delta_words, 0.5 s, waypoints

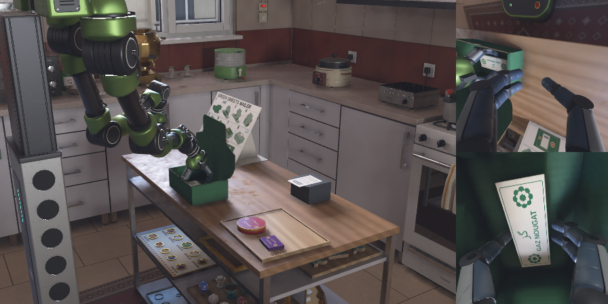R -129 806 1969, 0 100 0, -89 0 -47, 64, tips 0 -41 145, 12 40 146, -12 40 146. L -282 679 2135, 20 93 -32, -48 38 79, 30, tips 0 25 145, 12 -23 146, -12 -23 146. Base. Camera 1631, 0 32 95, 100 0 0

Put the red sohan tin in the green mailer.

R left 5 up 92 near 2 close 1t500500500i500500500m500500500 L right 0 tipaway 0 close 1t500500500i500500500m500500500 B500500500
